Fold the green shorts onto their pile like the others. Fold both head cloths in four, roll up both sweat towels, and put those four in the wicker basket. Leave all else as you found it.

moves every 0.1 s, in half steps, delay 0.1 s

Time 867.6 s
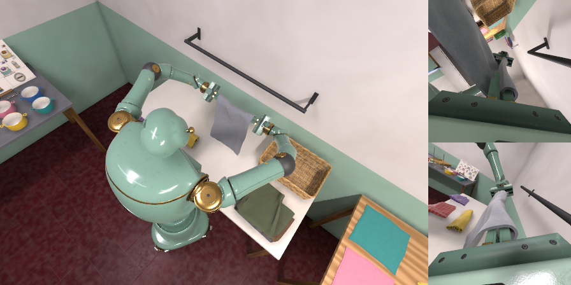C559 R554725428424508564543433560003e576681335 L529724449577509436552433553003e432680456

hold
hold
hold
hold
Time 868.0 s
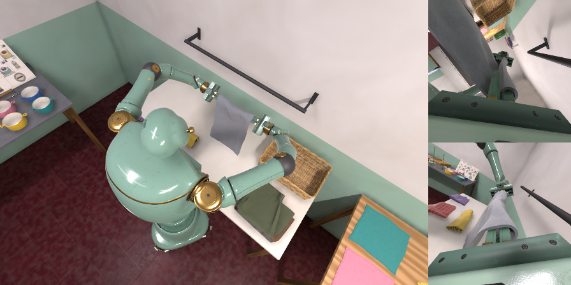C559 R554725428424508564543433560003e576681335 L529724449577509436552433553003e432680456

hold
hold
R502502501 L502502501
R503506504 L503506504
R504514509497500501500 L504514509497500501500
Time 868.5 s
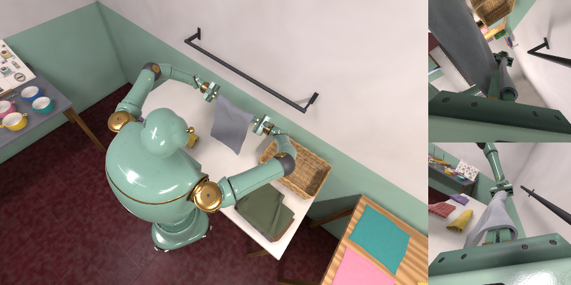C559 R554725428424508564543433560003e576682335 L529724449576509436552433553003e433681456

R507522513496500503500 L507522513496500503500
R507532513496502504500 L508532511496500504500
R505538507494502504500 L505538507496500504500
R502542501494500504500 L500542500496498504500
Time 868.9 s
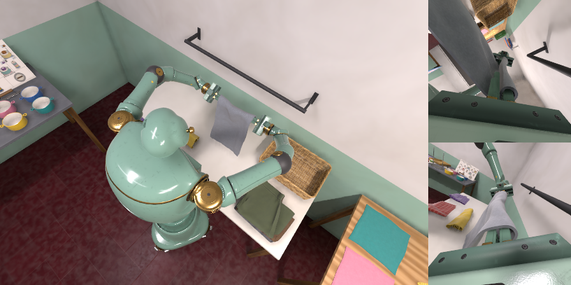C559 R556731431424508564545436562003e574688340 L531730452576509436554436555003e437688455

R496540496494500504500 L495540493496498504500
R484532483 L484532483
R475522469498502499500 L474522471500500504500
R470518462496500498500 L470516462
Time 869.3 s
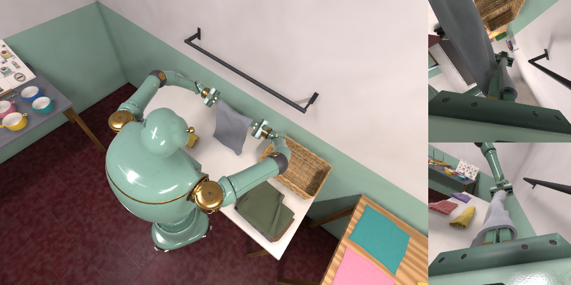C559 R555738430424509564546439564003e574691340 L530738451576509436555438557003e436691455

R468514461496500500500 L468514461500500504500
R469514464496500500500 L469514464
R471516465496500500500 L471514465498502504500
R472518466495500502500 L472516468497500505500
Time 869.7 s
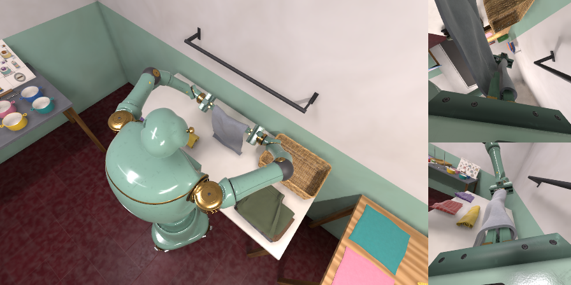C559 R547743421424511564546440565003e578688331 L522742442576511436556440557003e428688458

R474518467495500502500 L473520469496500507500
R477522470493500501500 L475524469496500507500
R478528473492500503500 L476526472496500507500
R479532476491500504500 L477530475496500507500
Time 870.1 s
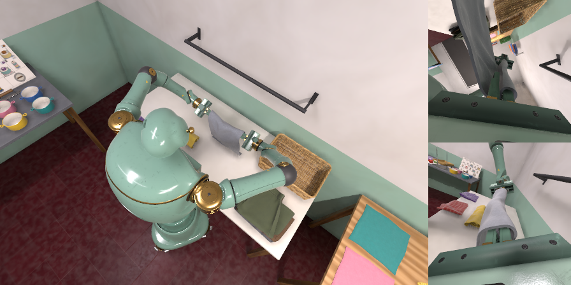C559 R542747414425514564547443567003e580689327 L517747435576513437559444558003e424689458

R479534476492500503500 L479534476496500507500
R480536474492500503500e500510500 L479536476495498509500e500510500
R481538475490502502500 L479538476495498509500
R480540477490502502500 L480538477496500507500
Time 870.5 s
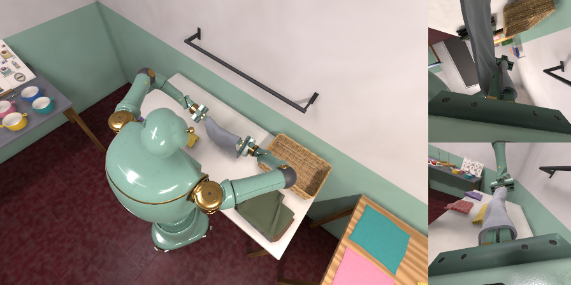C559 R538754409424515564549448570003e580691326 L512754430576515437561448560003e423691458

R482540478492500503500 L480540477496500507500
R482538478492500503500 L480540477498498508500
R482540478492502503500 L480540478497498510500
R482538478493502501500 L481538479495500509500
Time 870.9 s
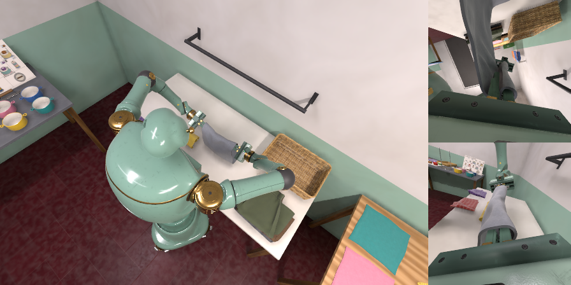C559 R533764404425518563550454573003e580697325 L508764425576518437563454562003e422697458

R482538478491502500500 L482538478496500507500
R484538478490502502500 L481538479498498508500
R484538478492500503500 L481536479498498508500
R482538478491500500500 L480538478495498509500
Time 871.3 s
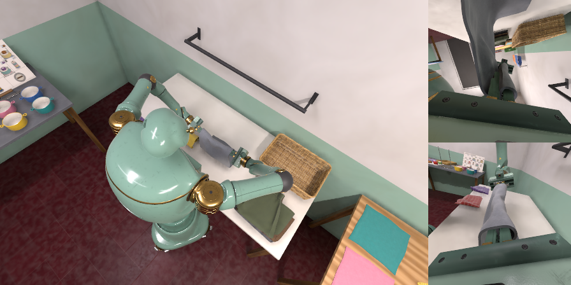C559 R529773399425521563552459575003e579702325 L504772420575521437565459564003e422701457

R483538480491502500500 L481538479497498510500
R483540480492502503500 L481538479498498508500
R484540478492502503500 L481540479498498508500
R486540479491502500500 L482540482498498508500
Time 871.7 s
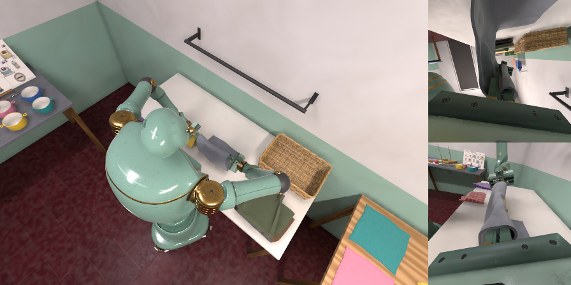C559 R525782395426524562553464577003e578707325 L500781415575524438566464566003e421707456

R487538482491502500500 L484536483496498507500
R488532485493502501500 L487532487496498507500
R491524487495502502500 L489526490499500506500
R494516490 L491518491500500504500
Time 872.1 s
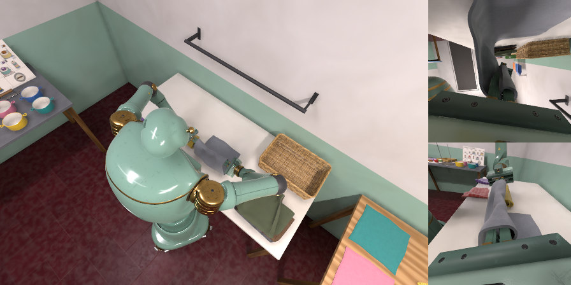C559 R522790391426527562554469578003e577712325 L497789412574527438567469567003e422712455

R496510494498500499500 L494510495
R499504497498500499500 L496504498499500502500
hold
R501500498
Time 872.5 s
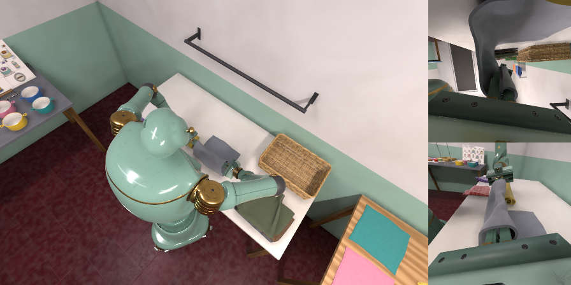C559 R521792390426527562555470578003e576713325 L496791411574527438568470567003e422713455

hold
B499500500
B491500500
B476500499
B463501498
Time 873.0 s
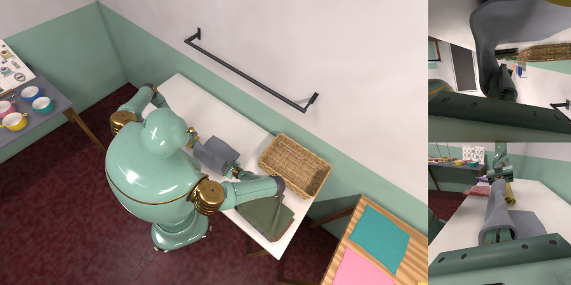C559 R520792388426527562555470578003e573713321 L495792409573527438568471567003e419713451

B458501498
B462501499
B474500500
R504502504497500501500
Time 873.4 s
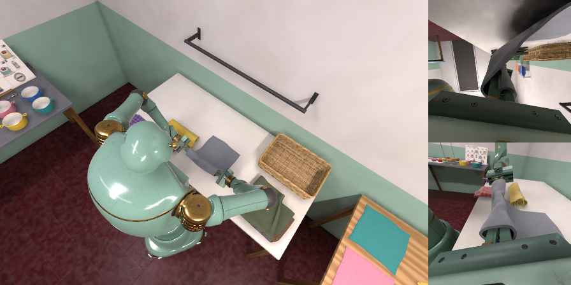C559 R508792374427527562555469578003e563713309 L483791395573527438568470567003e409713439

hold
hold
hold
hold
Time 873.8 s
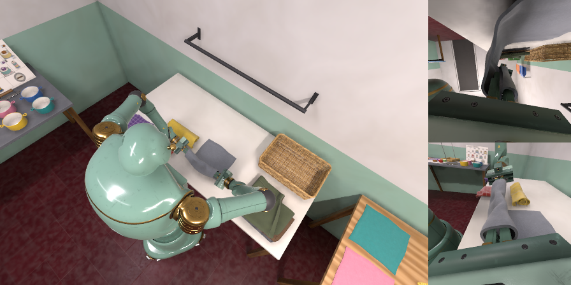C559 R508792374427528562555471578003e563712308 L483791395573527438568470567003e409713439

hold
hold
R500500500 L500500500
hold
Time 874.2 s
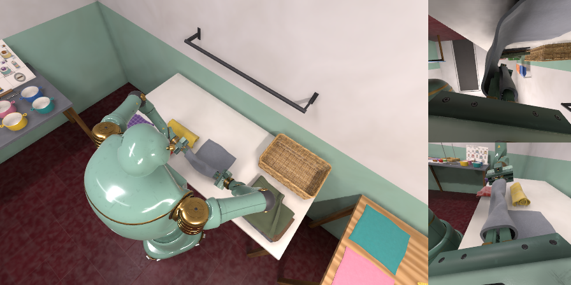C559 R508792374427528562555470578003e563712308 L483791395573527438568470567003e409713439

hold
hold
R499504497 L496504498
R496508494498500499500 L494508495501500503500
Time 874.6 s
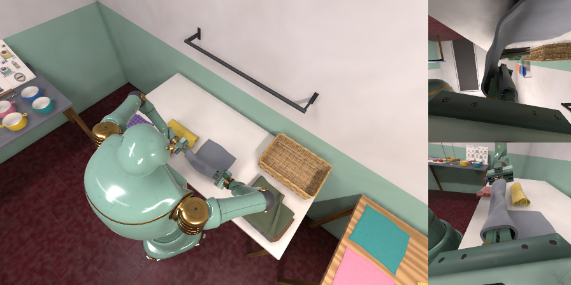C559 R508792374427528562555470578003e563713308 L483791395573527438568470567003e409713439

R492516489495500497500 L491516491502498505500
R489526486493500496500 L487526487501498507500
R487532482492502498500 L486532484501498507500
R487534482492502498500 L486536484503498508500
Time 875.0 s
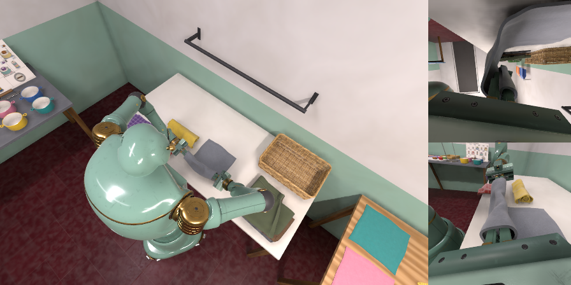C559 R506797371427531561554472579003e562716308 L481796392573530439568472567003e409716438

R487536482493500496500 L484536483502498510500
R487536482493500496500 L484536483500498509500
R488536485492502498500 L486536484501498507500
R488536485492502498500 L487534487501498507500
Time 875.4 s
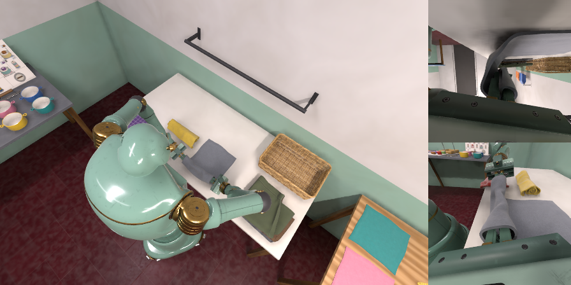C559 R503805368428535560555476580003e560720309 L478804388572535440569476568003e409721436

R489534486494502499500 L487534487500498509500
R490530488494502499500 L488530487
R494522490 L493522492500500504500
R498512495498502499510 L494514495501500503510
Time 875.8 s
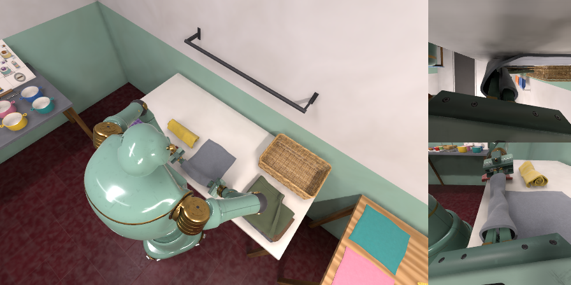C559 R500811365429538559555479580003e558724309 L476811386571538441569478569003e409725434

R499506497498502499505 L496506498501500503505
L498502499499500502504
R498500499500500500505 L501500498500500500500
hold
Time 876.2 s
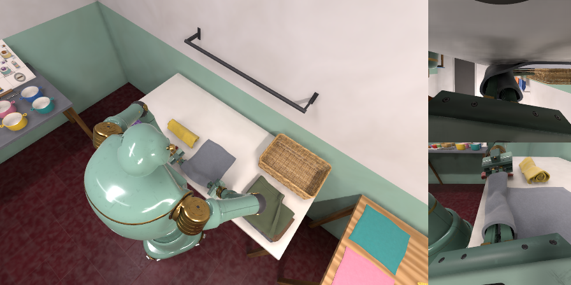C559 R500813365430539559556479580006e557725308 L475813385570539441569480569012e409726433

hold
hold
hold
hold
R500500500
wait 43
R501498498 L497500501
R504498497 L496500504
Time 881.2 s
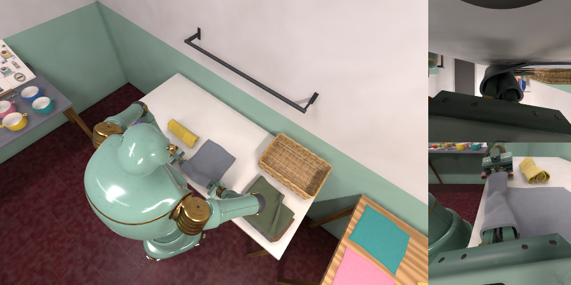C559 R500813364430539559556479580011e557726308 L475813385570539441569479569012e409726433

R507500495 L492500507
R511500492 L491498509
R514500489 L487498512e483498503
R518500487 L484500514e477500502
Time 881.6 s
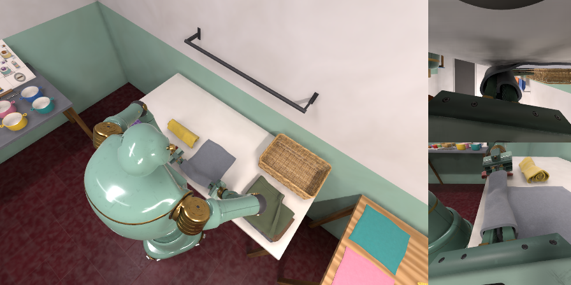C559 R502814363430539559556479580011e558725307 L474813387570539441569479569012e407725434

R519498485e506498483 L481500515
R519498485e506500479 L481500515
R520500483e505498485 L482498518
R519498485e505496491 L482498518
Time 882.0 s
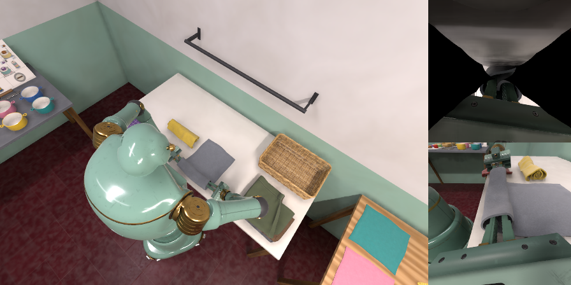C559 R506813360430539559556479580011e559724304 L470813390570539441569479569012e405725434

R518498487e505496491 L480500517
R519498485 L483498516
R519498485 L483496516
R519498485e505498485 L483496516
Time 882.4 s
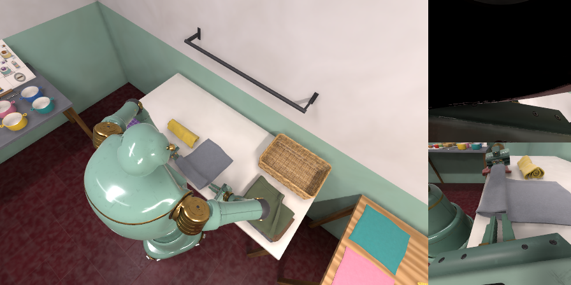C559 R511813357430539559556479580011e560723302 L466813394570539441569479569012e403724435

R518496487e505496480 L484494514e479496503
R516492486e506494483 L485492512e474496503
R513490488e506492488 L486492511
R511492492e505494491 L488492510
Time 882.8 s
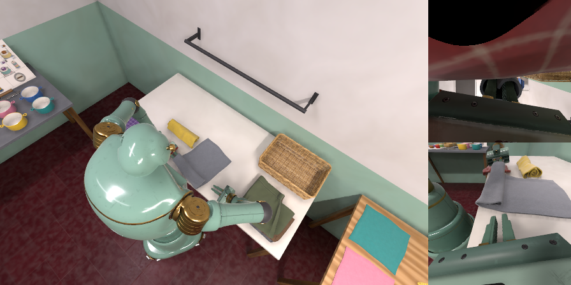C559 R515812354430539560556479580011e561722298 L462811398570539441569479569012e398722436

R507494495 L493494505
R504496496 L496496503
L497498501
hold
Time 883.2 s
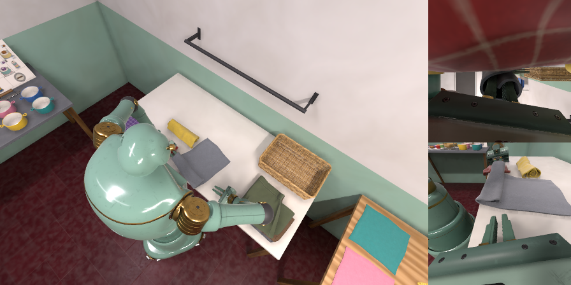C559 R516811353430539559556479580011e562721297 L461810399570539441569479569012e397721436

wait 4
L498500499
hold
hold
R497490501501500503504
R493478501503500504514
R486462502504500504500
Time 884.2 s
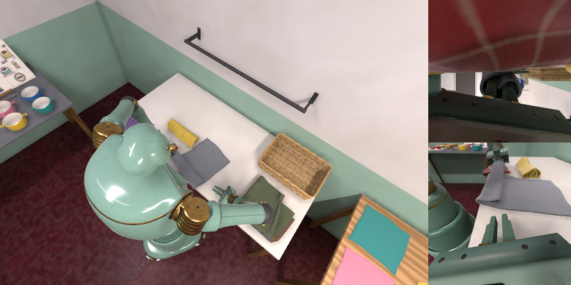C559 R516810353429538560556479580025e562720296 L461810399570539441569479569012e397721436

R478452507505500507504
R472450511507498508500
R466454514507498508505
R461458520507500508500
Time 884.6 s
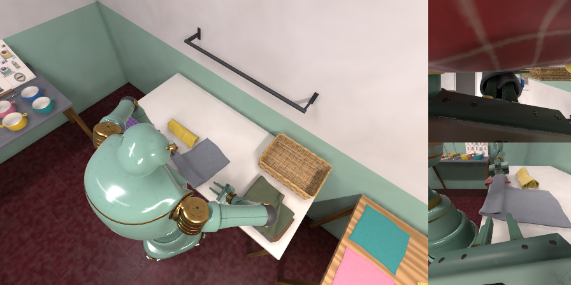C559 R511801354428533561557479579029e564716294 L461810399570539441569479569012e397721436

R454460524509500509504
R450466528507500508500
R450472528505500507500
R461480523505500507500
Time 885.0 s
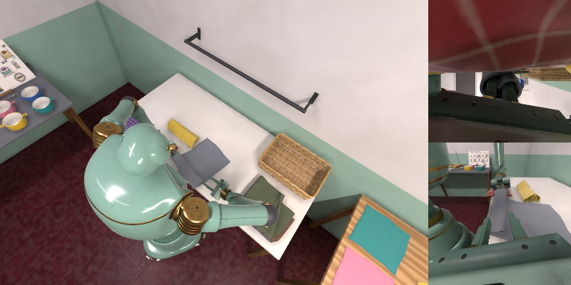C559 R500792361426524562559478578038e564717296 L461810399570539441569479569012e397721436

R475490514504500504500
R487496507510498494500
R496498503519494485505
R500498500535490471500
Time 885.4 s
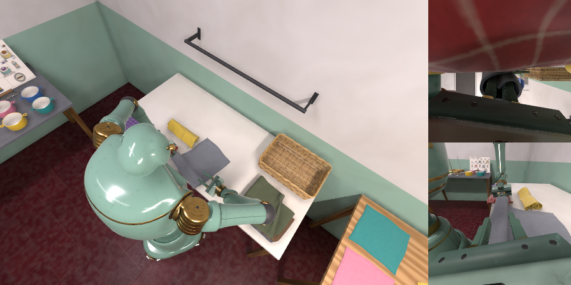C559 R495790364425521563557472577038e563719296 L461810399570539441569479569012e397721436

R499500497551486456503
R499500497566482446500
R501500498575480437503
R500500500578478434500
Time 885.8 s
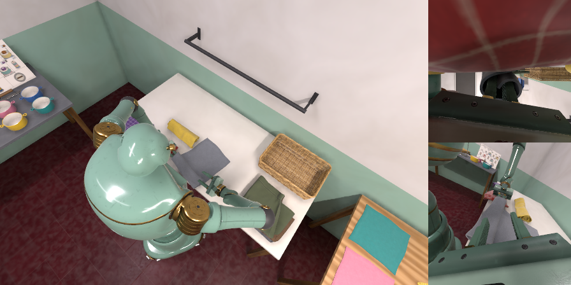C559 R495790364425521563530426560050e562722290 L461810399570539441569479569012e397721436

R500500500578478434503
R500500500578478434500
R499498497578478434504
R499498497578478434500
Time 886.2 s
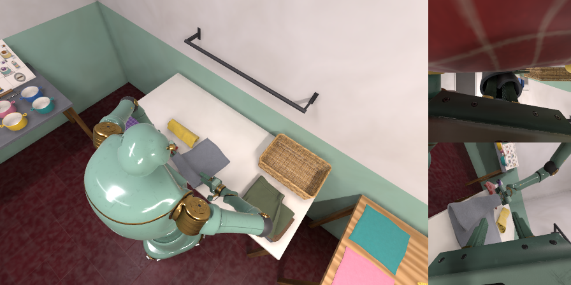C559 R496790364425521563477403505057e560726284 L461810399570539441569479569012e397721436

R500500500578478434503
R500500500577478436500
R498500499577480436503
R498500499578480434500
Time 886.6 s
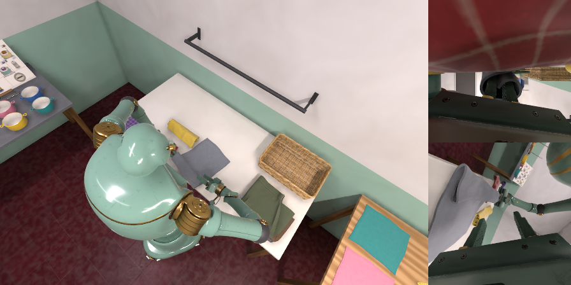C559 R496790364425521563440440447063e557730279 L461810399570539441569479569012e397721436

R500498500578478434504
R500498500578478434500
R500500500578478434503
R499500497578478434500
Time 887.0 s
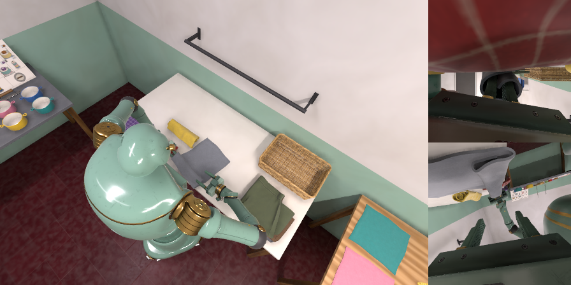C559 R495789364425521563437505423067e555733275 L461810399570539441569479569012e397721436

R498500499578478434503
R498500499577480436500
R500500500579480437504
R500500500580478435500
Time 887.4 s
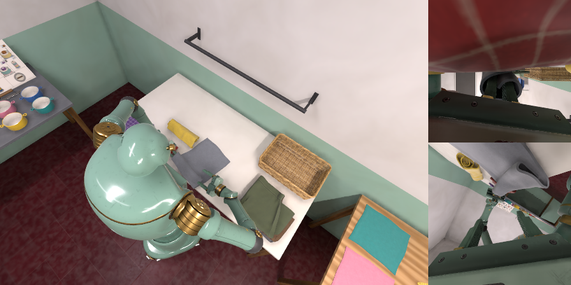C559 R495790364425521563476580445077e550738270 L461810399570539441569479569012e397721436

R498498499578478434503
R498498499578478434500e489510490
R500500500578478434503
R500500500578478434500
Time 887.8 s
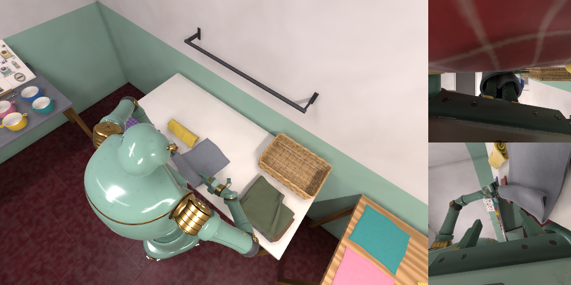C559 R495790364425521563529596502083e547740268 L461810399570539441569479569012e397721436

R498500499578478434504
R500498500579478437500
R500498500576478438500
R500500500570482441500
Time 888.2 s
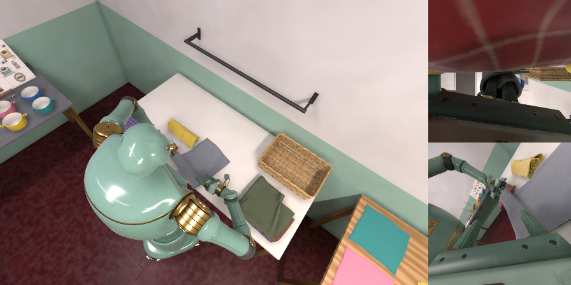C559 R495789364425521563560560552087e544743266 L461810399570539441569479569012e397721436

R498500499560484452503
R498500499542488465500
R500500500524494479500
R500498500512498490500
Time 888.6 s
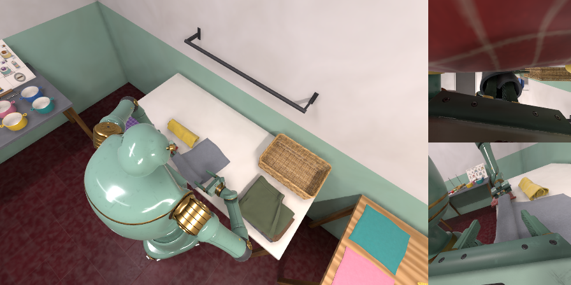C559 R496790364425521563565504576090e541745265 L461810399570539441569479569012e397721436

hold
hold
R496504503
R492510503498500499503
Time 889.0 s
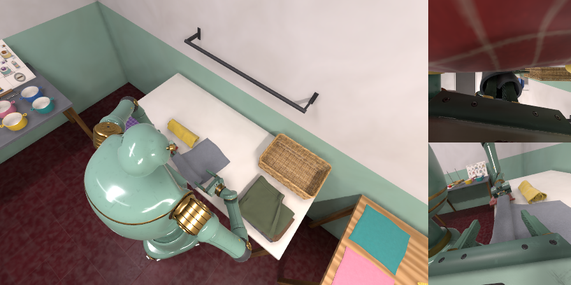C559 R495790364425521563565500576090e540746265 L461810399570539441569479569012e397721436

R486518506497500496500
R481524511496500496506
R478530513494500495500
R476536512495500493504
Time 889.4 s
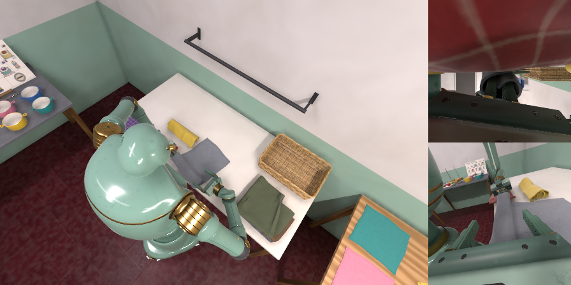C559 R492794366426524563565500576096e539748268 L461810399570539441569479569012e397721436

R478540513495500493500
R478540513495500493500
R479540514495500493500
R478540512493500492500
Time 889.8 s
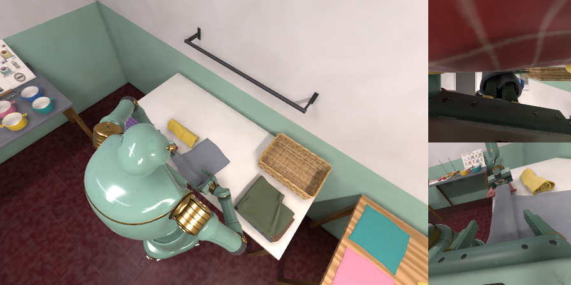C559 R487803369427530561564500577100e536752273 L461810399570539441569479569012e397721436

R481542511493500492500
R484544510495500493500
R492540507495500493500
R496534504
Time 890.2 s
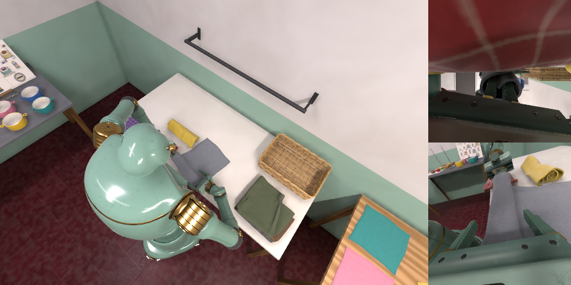C559 R483811371428536560564500577100e533754277 L461810399570539441569479569012e397721436

R497526501
R498516499498500499500
hold
hold
